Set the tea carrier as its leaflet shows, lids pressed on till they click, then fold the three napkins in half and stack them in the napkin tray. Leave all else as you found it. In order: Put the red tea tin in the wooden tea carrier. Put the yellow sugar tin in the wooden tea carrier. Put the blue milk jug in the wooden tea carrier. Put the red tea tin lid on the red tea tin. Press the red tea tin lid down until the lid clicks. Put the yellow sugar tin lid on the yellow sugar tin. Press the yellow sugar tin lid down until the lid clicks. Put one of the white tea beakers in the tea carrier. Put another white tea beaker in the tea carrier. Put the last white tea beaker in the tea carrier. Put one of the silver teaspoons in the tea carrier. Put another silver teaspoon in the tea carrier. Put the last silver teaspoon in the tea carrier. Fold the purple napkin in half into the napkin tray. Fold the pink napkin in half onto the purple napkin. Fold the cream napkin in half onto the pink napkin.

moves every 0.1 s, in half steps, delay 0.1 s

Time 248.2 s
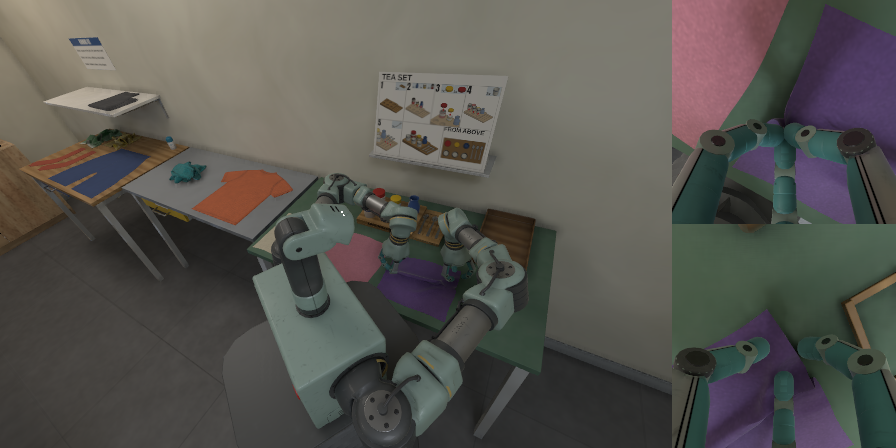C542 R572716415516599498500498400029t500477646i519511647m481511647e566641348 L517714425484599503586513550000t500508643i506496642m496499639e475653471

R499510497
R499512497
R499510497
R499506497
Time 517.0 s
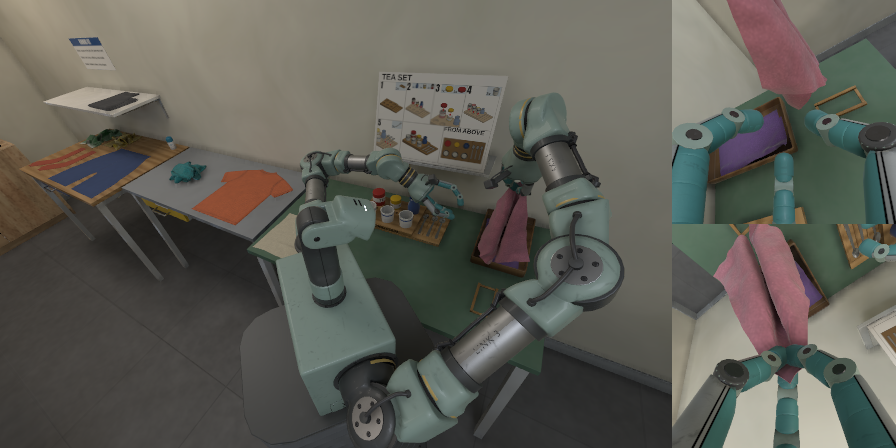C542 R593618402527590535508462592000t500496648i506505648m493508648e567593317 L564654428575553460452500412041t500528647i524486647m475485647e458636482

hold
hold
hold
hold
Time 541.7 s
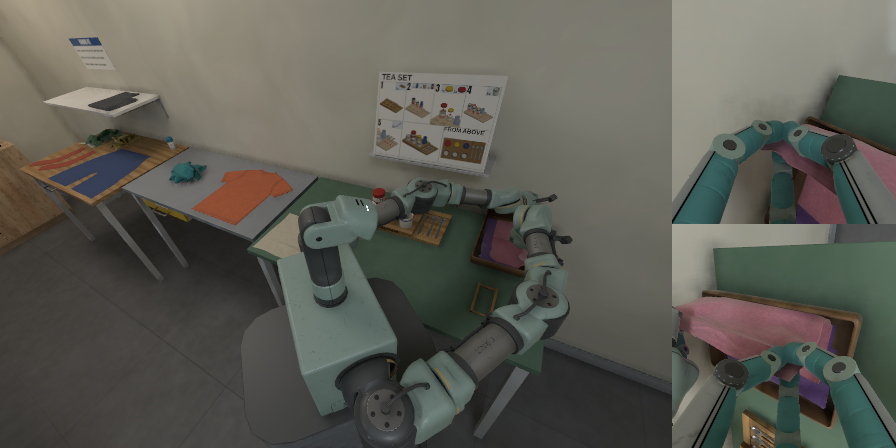C542 R626693423535584541424552460000t500496648i508503648m496508648e576643334 L652693467571555544534529410000t500505648i506497648m492494649e540647440

R483516506491500494500 L481516510503506508500
R481516505491500494500 L481516510503508508500
R480516507491500496500 L479514509503506508500
R478514506491500496500 L479512509503506508500
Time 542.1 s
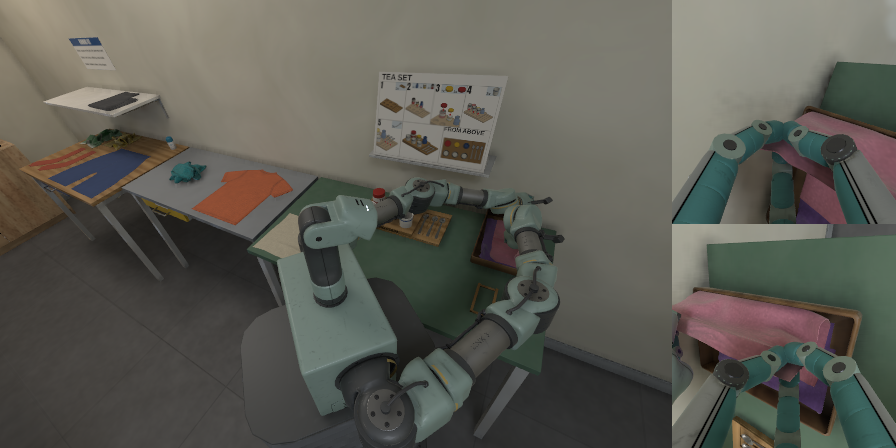C542 R624696425538585537426552457000t500496648i508503648m496508648e573643337 L650696469570557543529532410000t500505648i506497648m492494649e539648443

R478514506491500494500 L479512509503506508500
R478514506491498494500 L479512509503506508500
R478516506491498494500 L479514509505506509500
R478516506491496494500 L479514509505506510500
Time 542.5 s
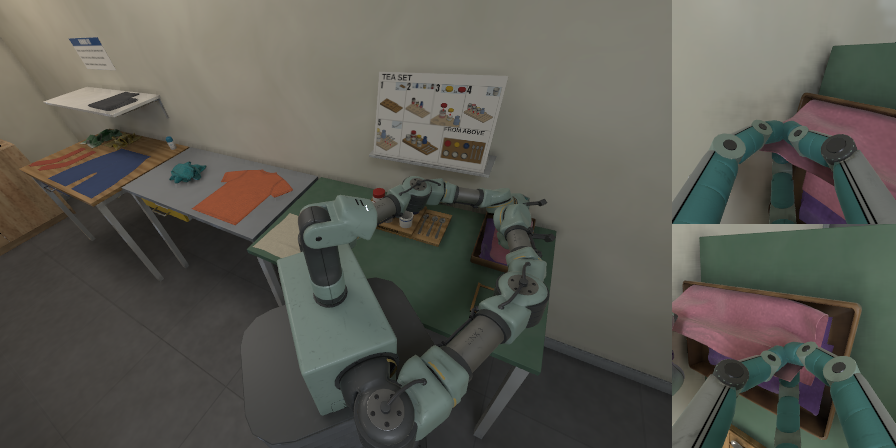C542 R621699427540585533428552454000t500496648i508503648m496508648e571644341 L647699471569559541525534409000t500505648i506497648m492494649e537648445

R481516505491496494500 L481514510505506510500
R481514503491496494500 L481514510505504510500
R481512503491496494500 L482512508505504509500
R482512502494496493500 L483510506505504509500
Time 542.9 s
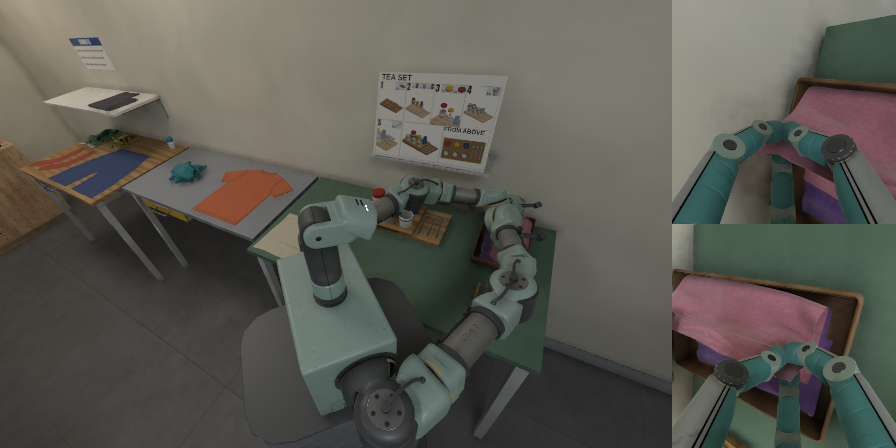C542 R618702429542585530431552450000t500496648i508503648m496508648e568645344 L645702473567562540520538410000t500505648i506497648m492494649e536648447

R484510502496496494500 L483508506505504509500
R484508502495496496500 L485506505503502508500
hold
R493500497 L493500502
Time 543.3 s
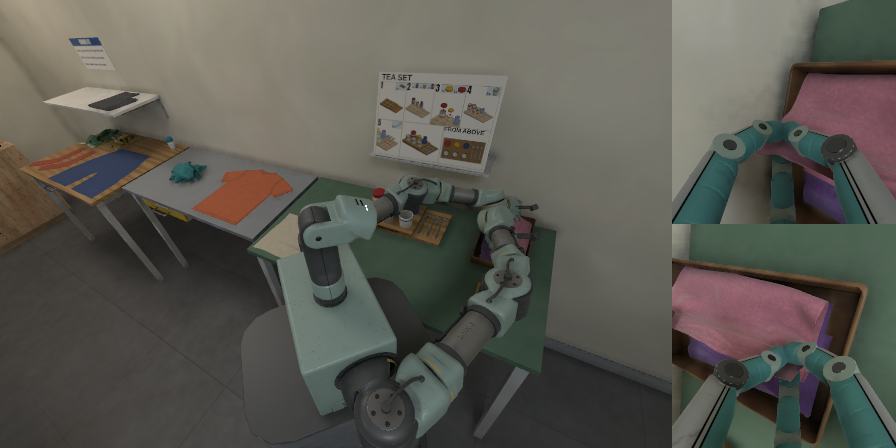C542 R616705430545585529434553447000t500496648i508503648m496508648e567646346 L642704474565564541516541410000t500505648i506497648m493494649e535648448

L494498498502500501500
hold
hold
hold
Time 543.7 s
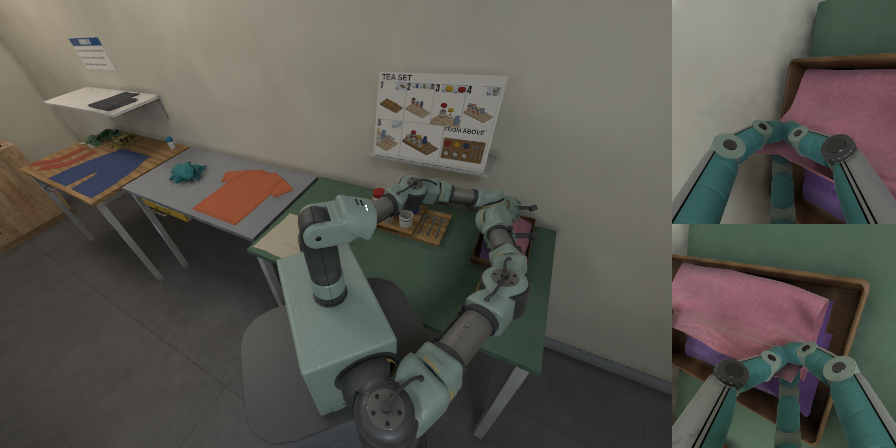C542 R616705430545585528434552446000t500496648i508503648m496508648e566646347 L642705474564564541516541410000t500505648i506497648m493494649e535649448

hold
R493500495499498497500 L496498500501500503500
R491504496 L493502502503502503500
R490508498497496497500 L490508503504502506500
R487510499497496497500 L488510504504502506500
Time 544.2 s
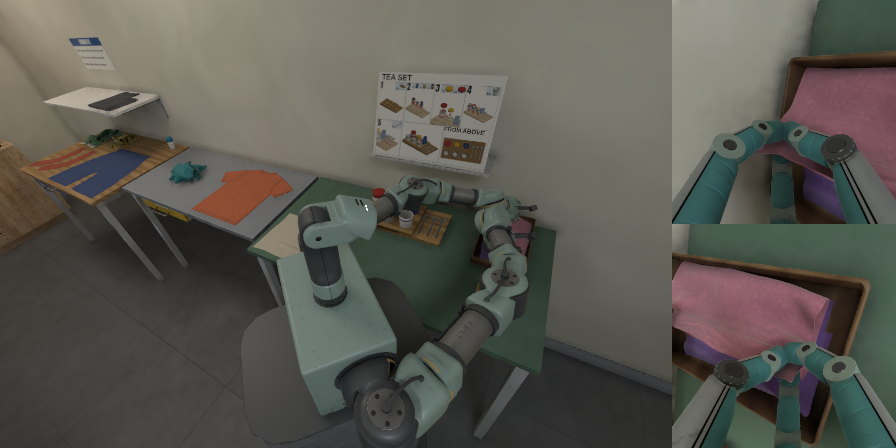C542 R615706430545585528435553445000t500496648i508503648m496508648e566646347 L642705474564565541515542410000t500505648i506497648m493494649e535649448

R485514500495496496500 L485512505504500506500
R482514502495496496500 L483512504506500507500
R481516503493494495500 L483512506506500507500
R481514503493494495500 L482512508506502507500
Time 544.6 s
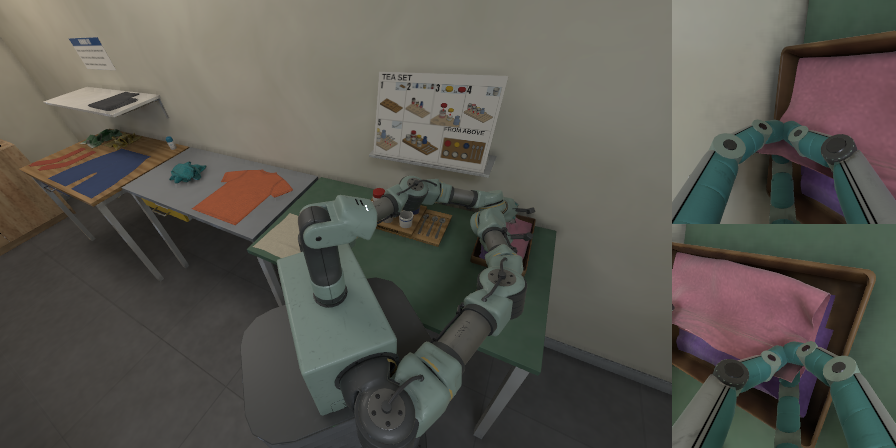C542 R614708431546584528438553443000t500496648i508502648m496508648e565648348 L640708475562566542513544411000t500505648i506497648m493494649e535649448

R481514503493494495500 L480512507
R481512503495494496500 L480512507504500506500
R481512503495492496500 L483510506
R482510502495492496500 L483508506503500503500
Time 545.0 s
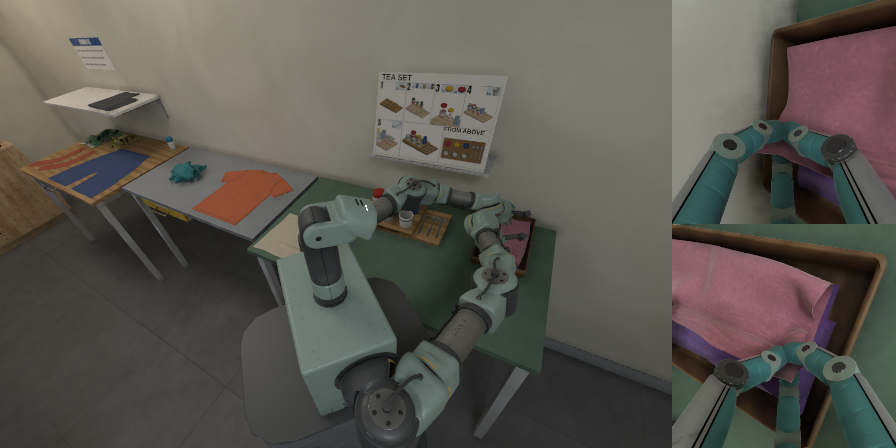C542 R611711433548584526441553439000t500496648i508502648m496508648e563649350 L637711477560567543511547412000t500505648i506497648m493493649e534650449

R484508502495494496500 L485506505503500503500
R485506500495494496500 L485504505
hold
hold
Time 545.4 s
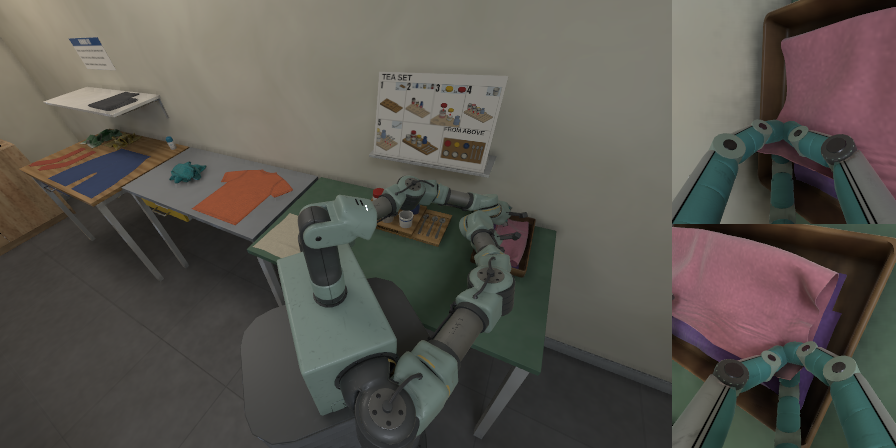C542 R609713434549583526445553435000t500496648i508502648m496508648e562650351 L635713478559568544510548413000t500505648i506497648m493493649e533650450

hold
L496496499
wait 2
Rt500513493i484493490m511488491 Lt500486492i485508490m516512489
Rt500504496i492497494m503492495 Lt500495495i494503494m508507493
Rt500493498i501503497m495497498 Lt500505498i503498498m498501497
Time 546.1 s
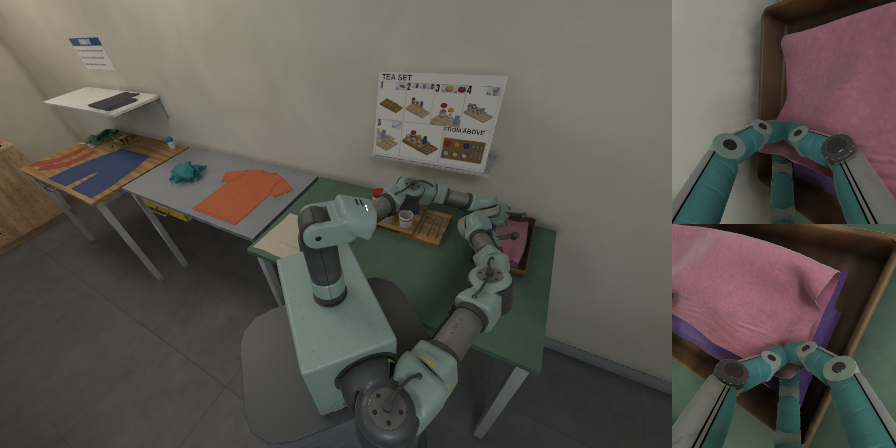C542 R609714434549583526446552434000t500496648i508502648m496508648e562650352 L635713478558568545510548413000t500506648i506497648m493494649e533650450

Rt500490499i504505499m492499500 Lt500508499i506495499m495499498
Rt500491499i505506500m492500500 L496496499t500508499i506495500m495499499
Ri504504500 Lm496498500
R497496497t500498500i502501500m498501500 Lt500502500m498499500
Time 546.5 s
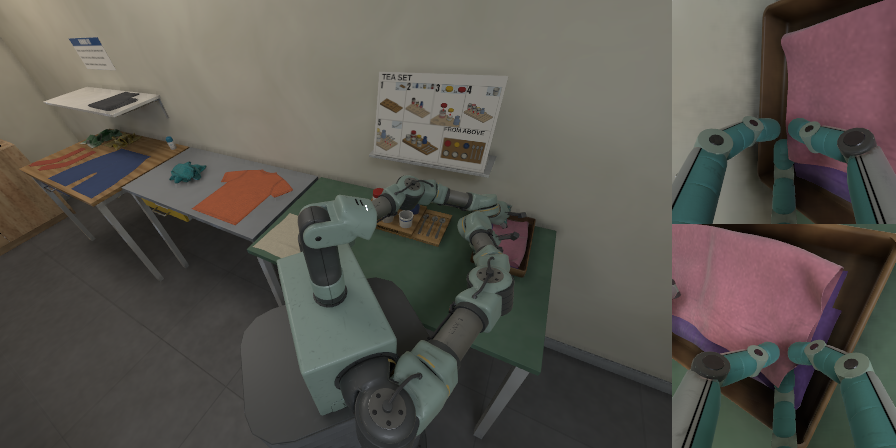C542 R608714434549583526446552434012t500486646i512507647m488507647e562650351 L635713479558568545510548413012t500514646i512493646m488493646e533650450

Li500500501
Rt500498500i502501500m498501500 Lt500502500i502499500m498499500
Rm498501500 L497494497t500502500
R497494497t500496500i504502500m496502500 Lt500504500i504498500m496498500
L495492496
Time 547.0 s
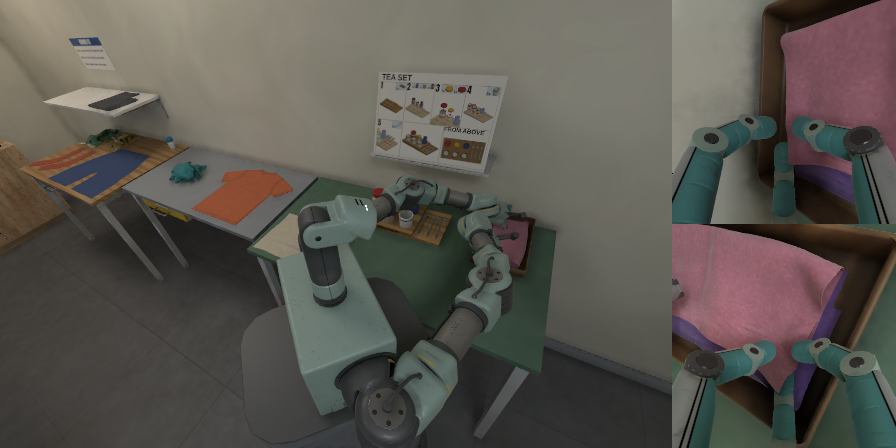C542 R608714434549583526446552434018t500483646i514508646m486508647e562650352 L635713479558568545510548413017t500517646i514492646m486492646e533650450

R494492498 L493492497
R492492499m499501500 L492490499t500501500m499499500
R489490500 L489490502
R487488501 L487488501
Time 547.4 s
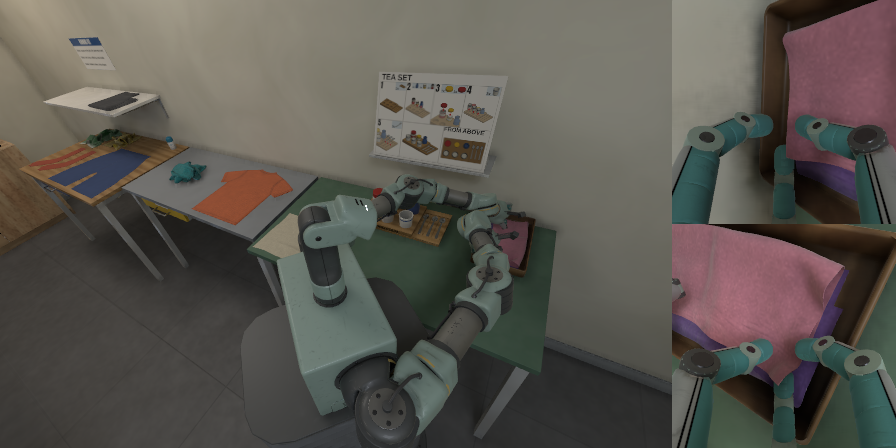C542 R608713435549583526446552434023t500480646i517510646m483510647e562650352 L634712479558568545510548413023t500520646i517490647m483490646e532650451

R487484501 L483484504
R484480502 L483482504
R482476502 L482478502
R481474499 L481474499
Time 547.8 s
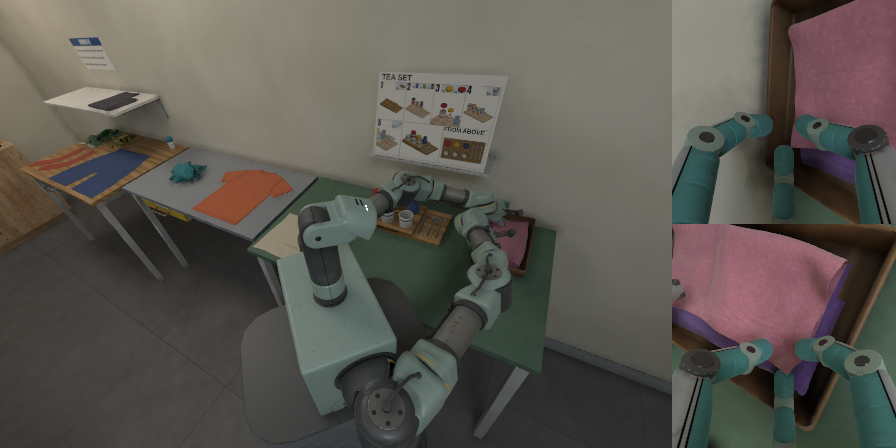C542 R606711436549583526446552434023t500480646i517510646m483510647e561649352 L632710480558568545510548413023t500520646i517490647m483490646e530648453

R483468493 L483466493
R487462484 L484462487
R484460474 L484460474
R482462463 L481460467
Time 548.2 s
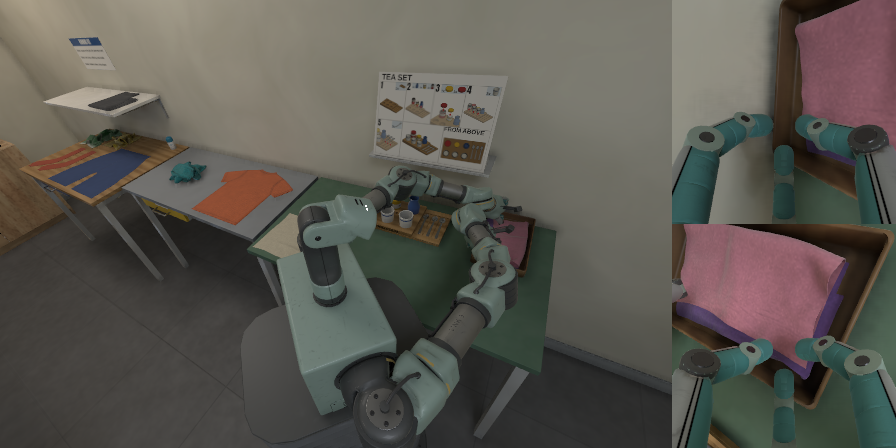C542 R603706435549583526446552434023t500480646i517510646m483510647e563645351 L629705479558568545510548413023t500520646i517490647m483490646e528644456

R480464453t500499500i501501500m499500500 L477464454t500501500i501499500m499500500
R476464446 L475462447
R474464445 L474464445
R475466447 L477464448
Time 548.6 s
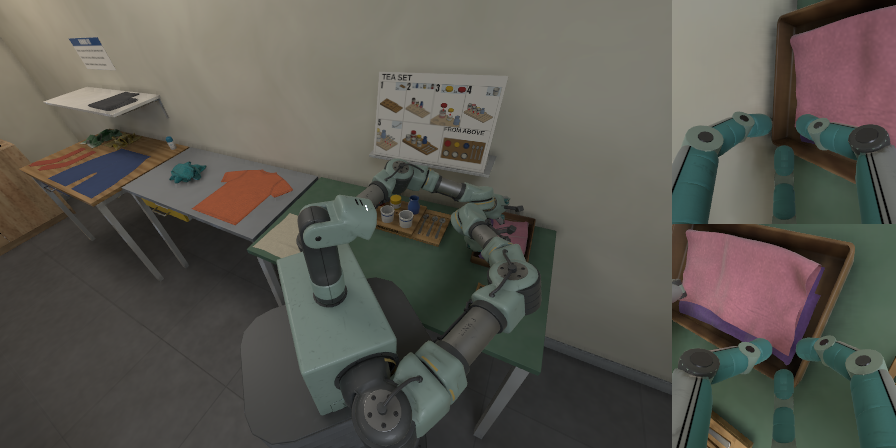C542 R600700428549583526446552434025t500480646i518510646m482510647e569638344 L626699472559568545510548413025t500521646i518490647m482490646e525638458

R479470455 L479470455m500499500
R482476465m500501500 L482476465
R488482476 L488482476
L492490486
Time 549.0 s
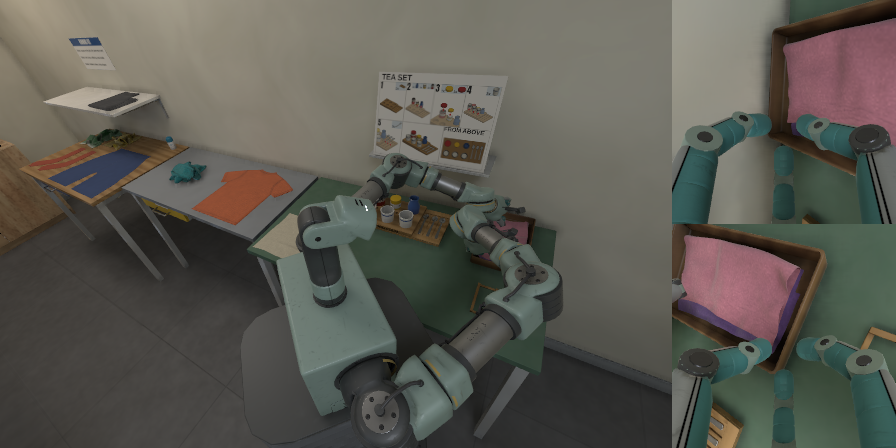C542 R596695421549583526446552434025t500479646i518511646m482510647e573632337 L623695465558568545510549413026t500521646i518489647m482489646e524633459

R497494492
L498496495
hold
hold
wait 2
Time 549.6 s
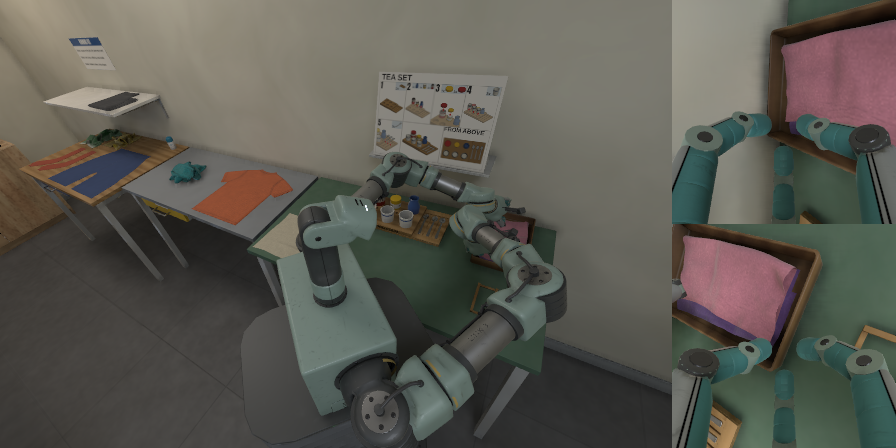C542 R596695420549583526446552434026t500479646i518511646m482511647e573630336 L622694464558568545510548413026t500521646i518489647m482489646e524632459

R501496498
hold
R500496500
hold
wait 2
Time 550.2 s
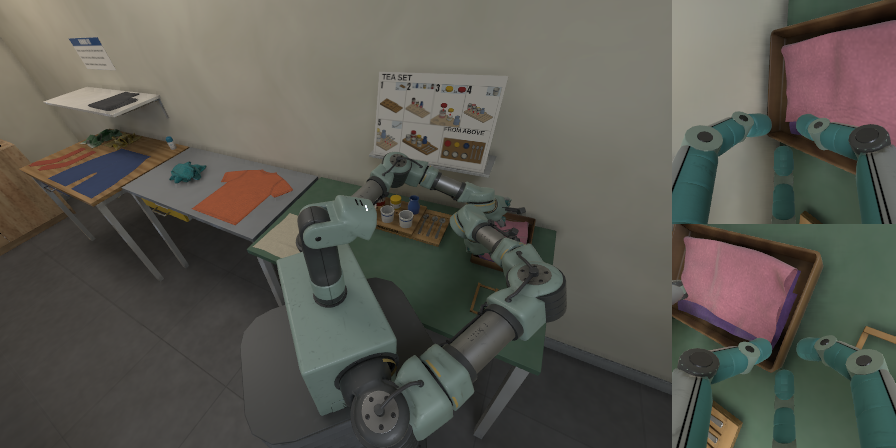C542 R596695420549583526446552434026t500479646i518511646m482511647e573630336 L622694464558568545510548413026t500521646i518489647m482489646e524632459

R503496486498494499500t500499500m499500500 L497496486497500503500t500501500i501500500m499500500
R508496475496488500500t500498500i501501500m498500500 L495496474492500503500t500502500i501499500m498500500
R516496463494480500500 L494494461489500506500
R520496454492476499500t500498500i502501500m498501500 L492494456487500506500t500502500i502499500m498499500
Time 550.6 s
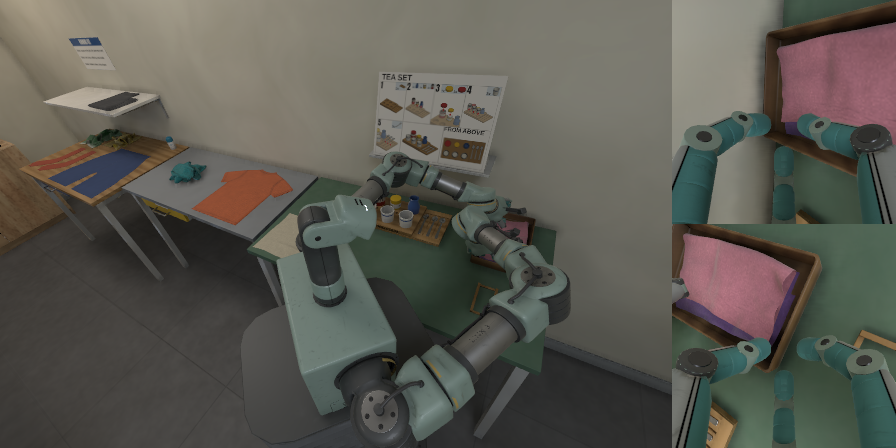C542 R597694418548584527449551431027t500478646i518511646m481511647e574630334 L622694462557570543510546412028t500522646i519489647m481489646e524632459

R526494446490470498500 L492494450484500509500
R529494438487464499500t500498500i502501500m498502500 L489494446482500508500t500502500i502499500m498499500
R530494434487462499500i502501500 L488494437479498511500
R531496433486460499500t500498500i502501500m498501500 L488494431479498511500t500502500i502499500m498498500
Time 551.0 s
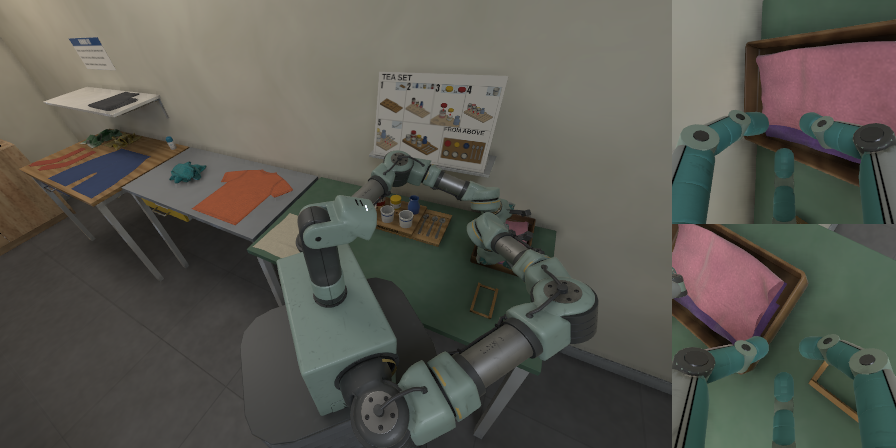C542 R602694409543585530463547420032t500476647i520512647m479512647e579629324 L621694453554576536508538408032t500524646i521488647m479488646e525631457

R531496433486460499500i502501500 L489494425476498512500
R533496431486460499500t500498500i502501500m498501500 L487492424476500512500t500502500i502499500m498498500
R533494433487462499500t500498500 L487492424475500514500t500502500i502499500
R533494433487462499500t500497500i502501500m498501500 L487494424475500514500t500503500i503499500m498499500
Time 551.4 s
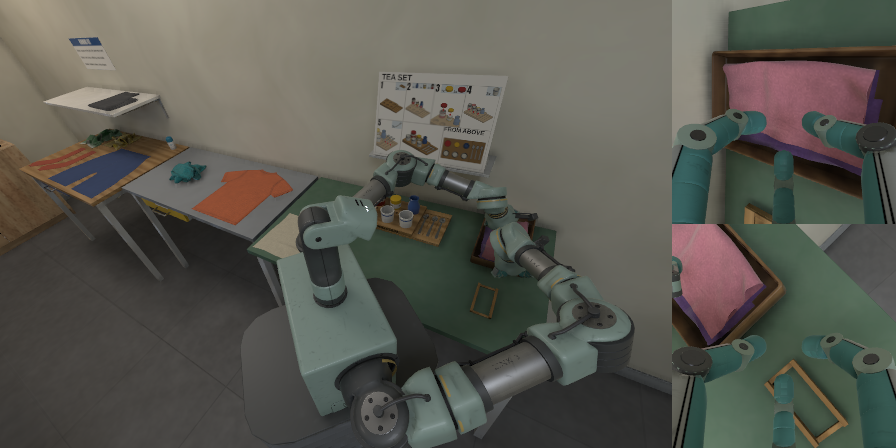C542 R607694398536588532484539410036t500474647i523513647m477513647e583627312 L619694441548584525507525403036t500526647i522487647m477487646e527629455

R531494433487460499500t500498500 L488494422475498514500
R533494433486460499500t500498500i502501500m498501500 L487494424474498511500t500502500i502499500m498499500
R533494433486460499500i502501500 L486494426476498512500m498499500
R533494433486460499500t500498500i502501500m498501500 L488496427476498512500t500502500i502498500m497499500
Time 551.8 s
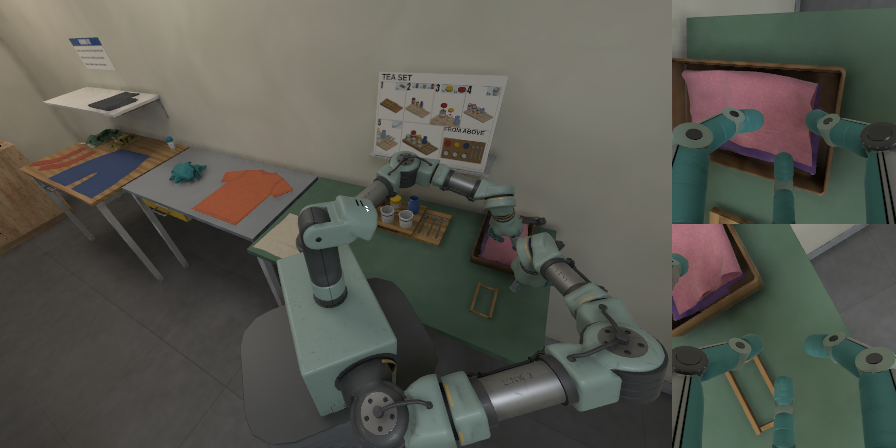C542 R613693387529590532506532405041t500471647i524514647m475514647e585626300 L617693427541590513506511401042t500529647i525486647m475485646e530629452

R531496433485460500500i502501500m498501500 L487496428476500512500m498499500
R531496433486460499500t500498500i502501500m498501500 L488496431476500512500t500502500i502499500m498499500
R529496436487462499500 L489496435479500511500
R530494439487464499500t500498500i502501500m498501500 L490494444481498510500t500502500i502499500m499499500
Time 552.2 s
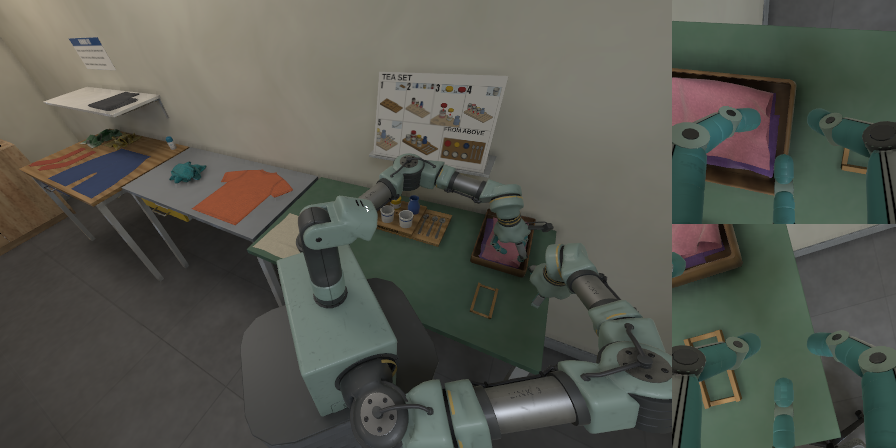C542 R618693375522593530528524407046t500469647i527516647m473515647e586625292 L615693415534594500506497400046t500531647i527484647m473484647e532630450

R526496446487468499500 L490496453484498507500
R523496453490472498500 L493496458485500505500m499499500
R515496463492476499500t500499500 L492498465487500506500
R511496472494482500500 L492496471490500505500
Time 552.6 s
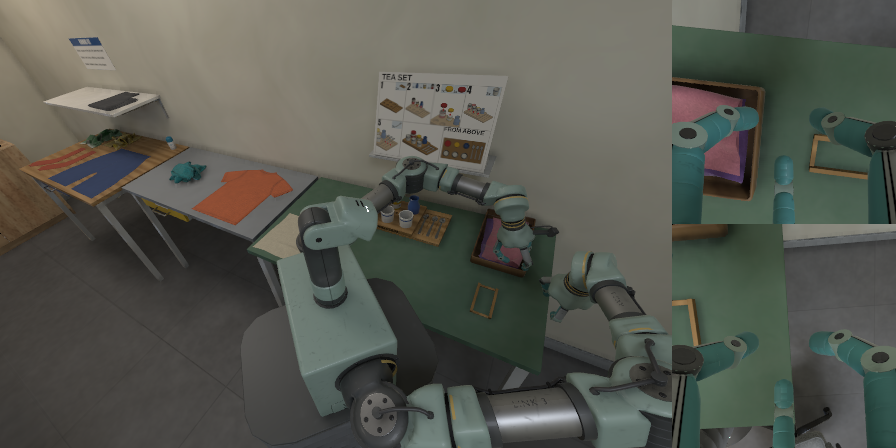C542 R623693366517594528545518413049t500468647i528516647m472516647e586625286 L613693407530595491507488401049t500533647i529484647m472484647e534631448

R505496483 L495496481
R501498492498496499500
hold
R498498499
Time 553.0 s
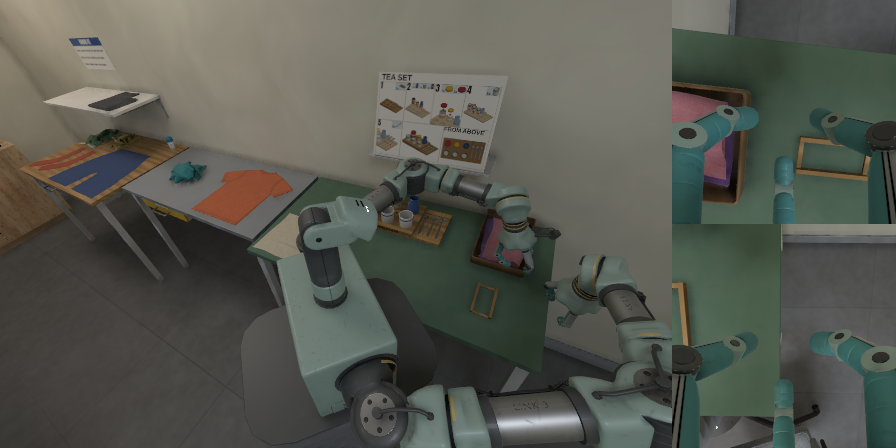C542 R624693363515595527551516415050t500467647i528516647m472516647e586625284 L613693403529595487508485401050t500533647i529484647m472483647e535632447

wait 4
L497498501
R497498501
hold
L496498500
hold
hold
hold
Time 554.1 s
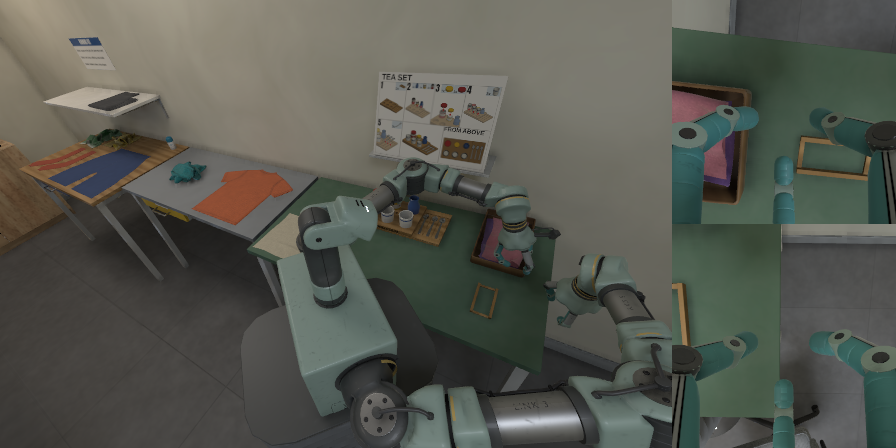C542 R624693364515595527551516415050t500467647i528516647m472516647e586625284 L613693404529595487508485401050t500533647i529484647m472483647e535632447

L498496499 B499501501
B495504505
B489509510
B482514516
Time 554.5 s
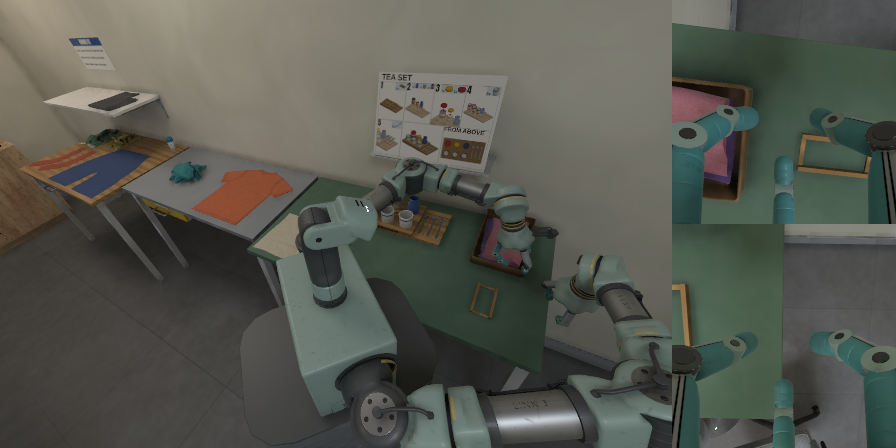C542 R623694365515595527552516416050t500467647i528516647m472516647e585625285 L611693405528595488509485402050t500533647i529484647m472483647e533632448

B476519521
B470523527
B465527531
B460530535
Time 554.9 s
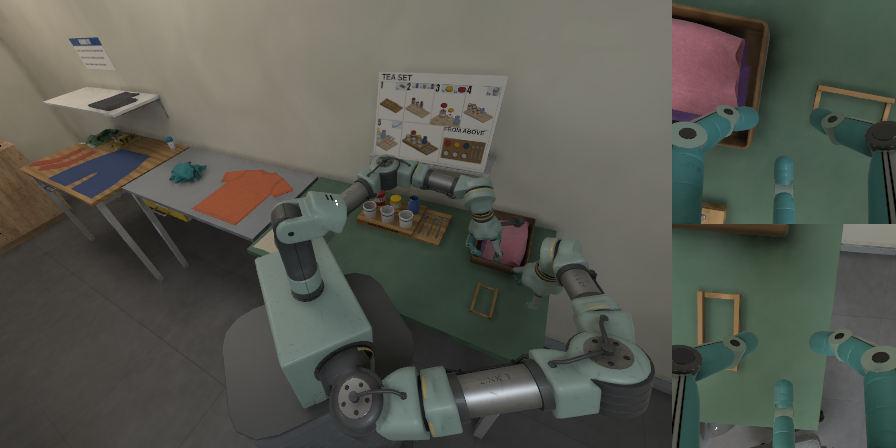C542 R607693381513595528557516420050t500467647i528516647m472516647e577625296 L593693420529595490515485402050t500533647i529484647m472483647e515632456

B456533539
R496496499 B452536543
B449538546
B446540548
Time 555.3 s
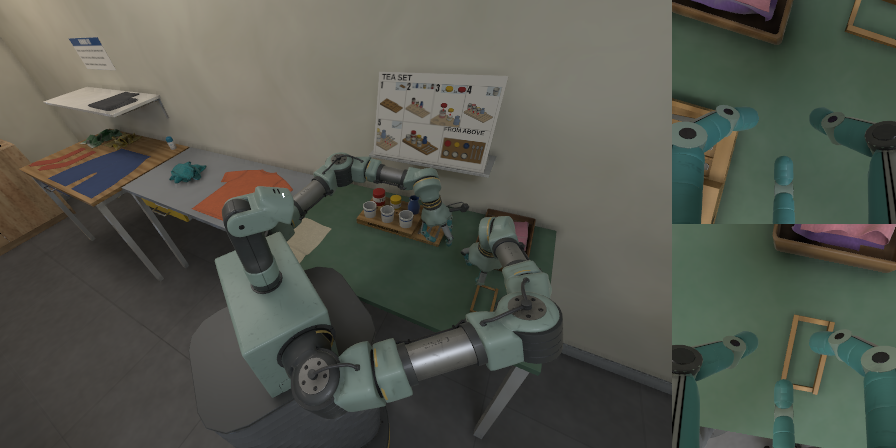C542 R578693404510595529566516427050t500467647i528516647m472516647e559625316 L559693441530595493527485405050t500533647i529484647m472483647e479632467

B444542550
B442543552
B441543553
B441543552
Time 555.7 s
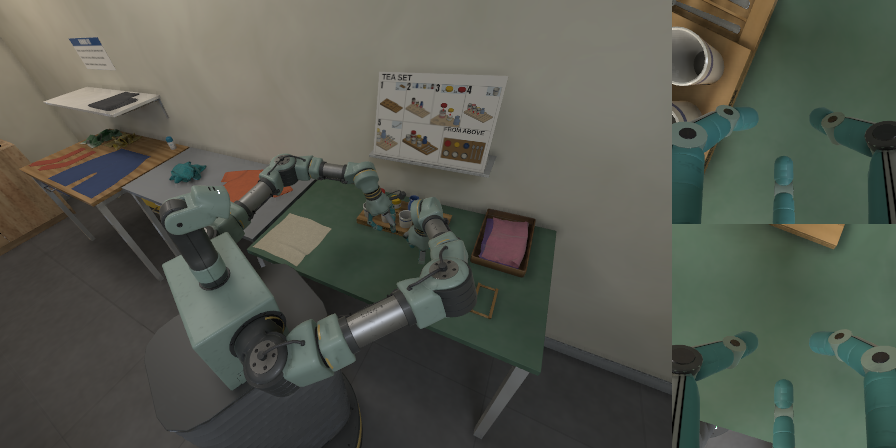C542 R538693428505595530577516438050t500467647i528516647m472516647e532625338 L513693462531595498541485410050t500533647i529484647m472483647e432632476

B442543551
B443542551
B445541549
B448539546
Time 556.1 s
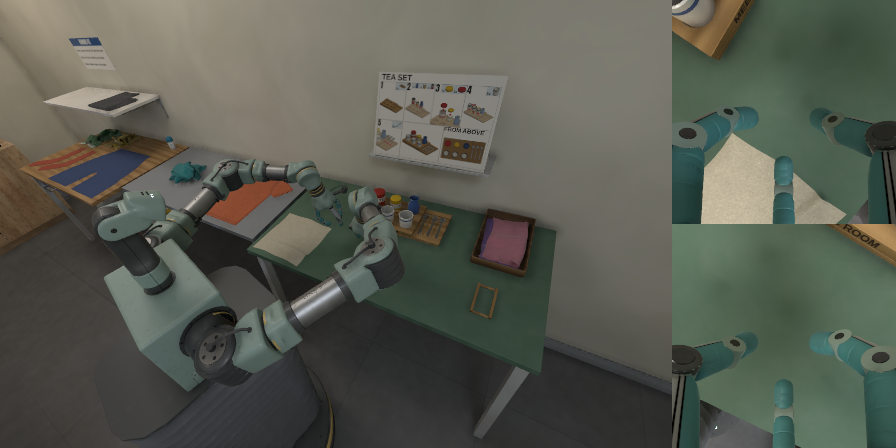C542 R493693447501595531585516450050t500467647i528516647m472516647e502625356 L464693476531595503554484417050t500533647i529484647m472483647e381632477

B451537543
B455534541
B459531537
B464527532
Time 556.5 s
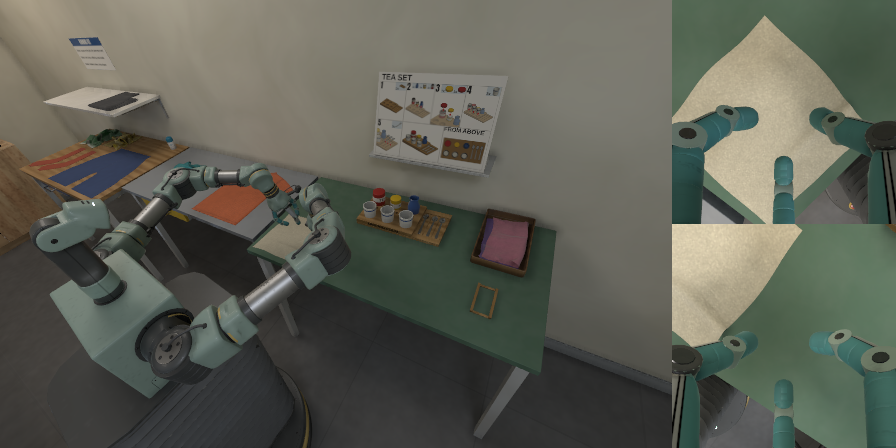C542 R454693456497595531591515461050t500467647i528516647m472516647e473625369 L422693482531595507564484425050t500533647i529484647m472483647e338632472

B470523527
B475519523
L503500497499500502500 B481515517
B487511512
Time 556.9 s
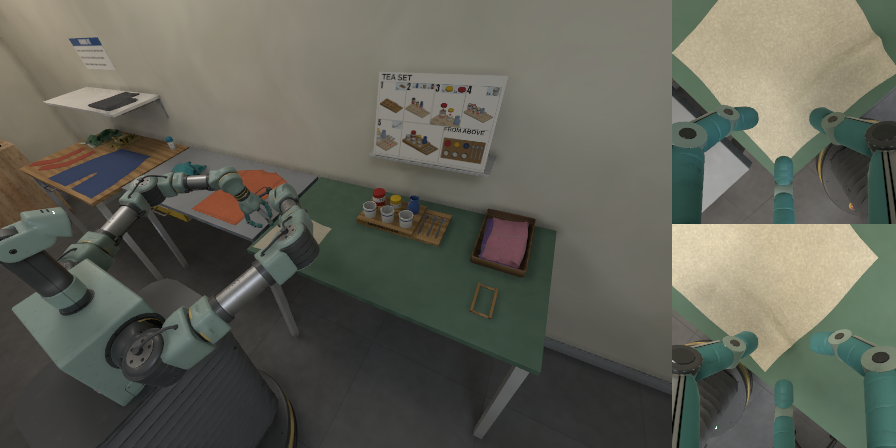C542 R431693460494595530594515469050t500467647i528516647m472516647e455625374 L396693483530595509570484430050t500533647i529484647m472483647e311632466

B493506506
L503498499
hold
hold
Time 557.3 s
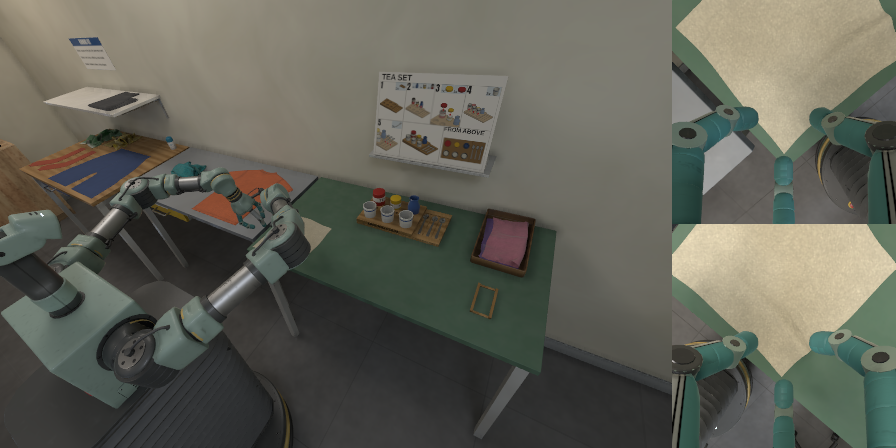C542 R426693460494595530594516470050t500467647i528516647m472516647e449625376 L390693483529595509571485431050t500533647i529484647m472483647e304632463

hold
hold
hold
hold
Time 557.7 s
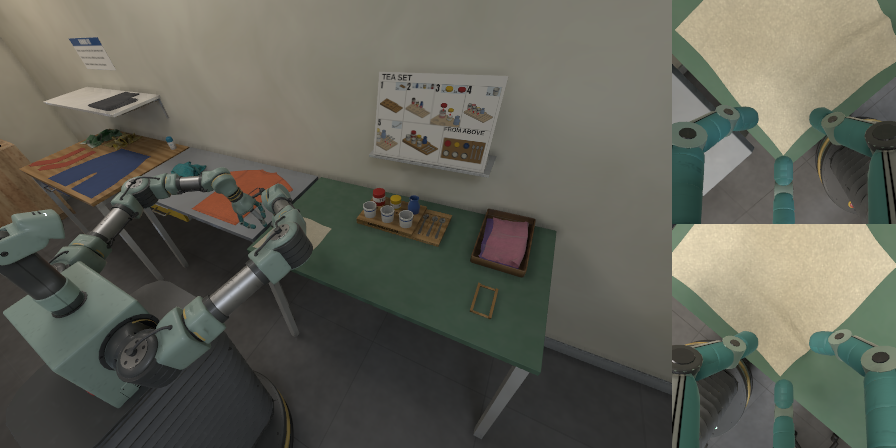C542 R426693460494595530594516470050t500467647i528516647m472516647e450625375 L391693483529595509571485431050t500533647i529484647m472483647e304632464

hold
hold
hold
hold
R499510502 L499510502
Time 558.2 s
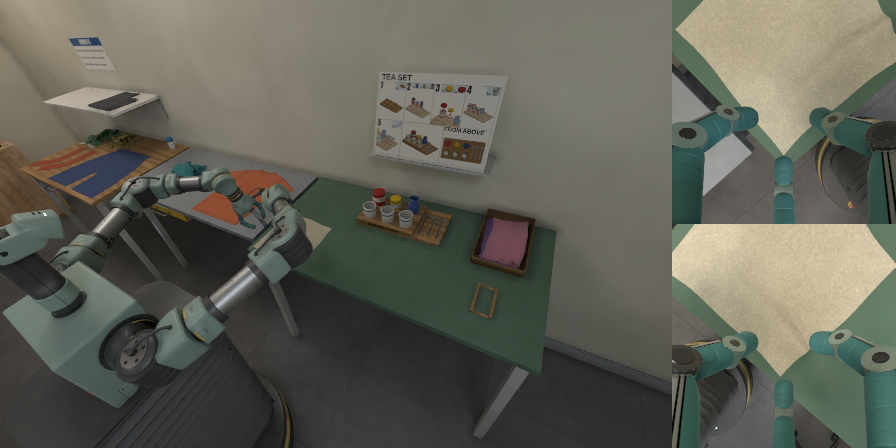C542 R426693460494595530594516470050t500467647i528516647m472516647e449625375 L391693483529595509571485431050t500533647i529484647m472483647e304632464

R502526507 L503526508
R504546512 L506546513
R504554517 L508556518
R502556516 L506556517
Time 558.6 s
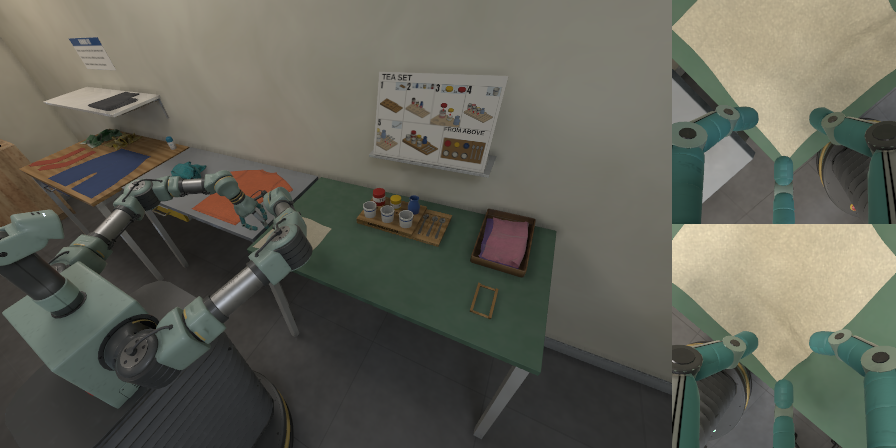C542 R427698462494595530594516470050t500467647i528516647m472516647e449627377 L392698484529595509571485431050t500533647i529484647m472483647e305634464

R501552513 L505552515
R502546507 L503544508
R500540504 L500540504
R500536500 L500536500
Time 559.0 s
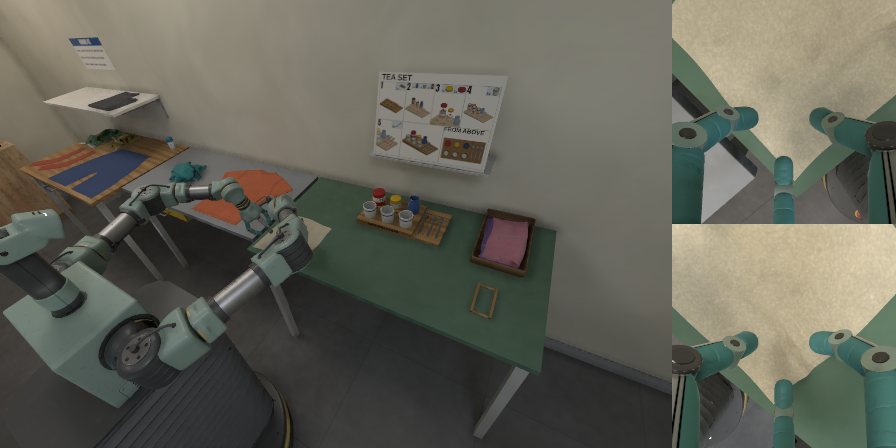C542 R427708464494595530594516470050t500467647i528516647m472516647e448634380 L393707487529595509571485431050t500533647i529484647m472483647e307640464

R498534499 L498536499
R499532497 L499532497
R499528497 L499528497
R499524497 L499522497
